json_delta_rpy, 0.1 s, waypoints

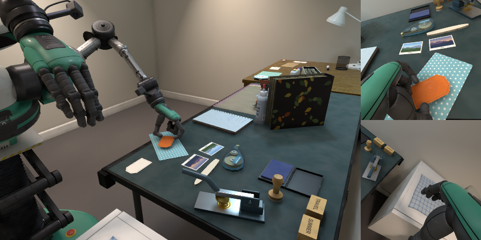R 596 24 278, 0 0 -100, 100 0 0, 96, tips 15 -12 123, 21 106 124, 4 106 125, -13 107 122, -28 104 102. L 475 406 8, 10 -33 -94, -94 -34 2, 27, tips 17 -19 107, 16 -76 108, 6 -45 63, -10 -43 56, -22 -42 51. Camera 1002 -188 429, -57 72 -40, 80 60 -3

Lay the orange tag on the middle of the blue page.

{"right": {"position": {"x": 0.0, "y": 0.0, "z": -0.1}}, "left": {"position": {"x": 0.3, "y": -0.1, "z": -1.4}, "rotation": {"roll": 0.0, "pitch": 0.1, "yaw": 0.0}, "grip": 0.12, "thumb": {"thumb_x": -0.3, "thumb_y": -9.6, "thumb_z": -3.0}, "index": {"index_x": 1.1, "index_y": 10.3, "index_z": -3.3}, "middle": {"middle_x": 0.0, "middle_y": 1.0, "middle_z": 1.4}, "ring": {"ring_x": -0.2, "ring_y": 0.6, "ring_z": 0.2}, "little": {"little_x": 0.5, "little_y": 0.4, "little_z": 0.0}}}
